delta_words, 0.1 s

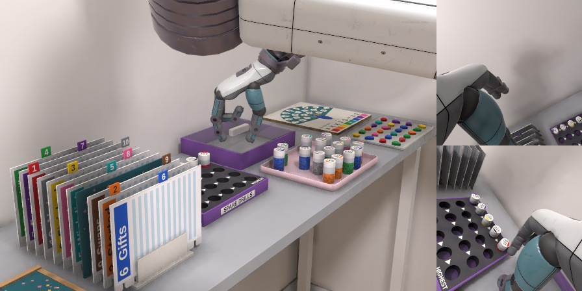R 42 423 1291, -1 100 1, -100 -1 7, 24, tips 21 27 153, 22 89 155, 8 54 92. L -91 0 1069, 0 100 0, 82 0 -57, 119, tips 22 14 152, 30 -130 154, 6 -130 154. Camera 1325, 0 33 94, 100 0 0

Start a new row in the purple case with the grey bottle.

R right 57 down 1 away 3 tipnear 1 ccw 3 open 1t500500500i501500500m500500501 L right 0 tipaway 0
